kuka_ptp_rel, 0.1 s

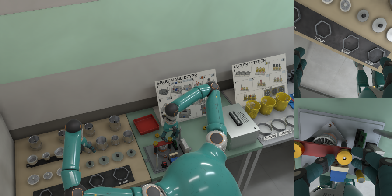R joints 119 76 -66 137 113 -91 -168, 335 -156 977, 1 0 -100, -21 -98 0, 28, tips 0 -23 145, 12 22 146, -12 22 147. L joints 125 86 -70 94 -70 110 -50, 484 328 1085, 0 0 -100, 0 -100 0, 126, tips 0 75 145, 12 -74 147, -12 -74 147. Torso joints 395. Base. Camera -430 704 2346, 55 -49 -68, -67 -74 -1

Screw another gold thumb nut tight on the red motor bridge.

R: PTP_REL {A1 0.02, A2 0.02, A3 -0.06, A4 -0.02, A5 -0.01, A6 0.02, A7 0.35}
R: GRIP(26.1)
R: SET_thumb({thumb_x 0.0, thumb_y 1.6, thumb_z 0.0})
R: SET_index({index_x 0.0, index_y -2.1, index_z 0.0})
R: SET_middle({middle_x 0.0, middle_y -2.4, middle_z -0.4})
